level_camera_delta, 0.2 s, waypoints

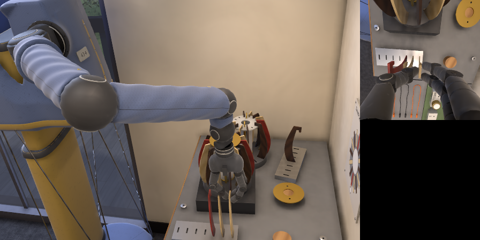R 83 868 955, 5 100 0, 98 -5 -18, 5, tips 0 -14 177, 15 13 178, -15 13 179. Base. Camera 1071, -5 51 86, 100 10 0

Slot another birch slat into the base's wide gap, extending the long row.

R500500500500500500495t500505500i500495500m500494499 B500500500
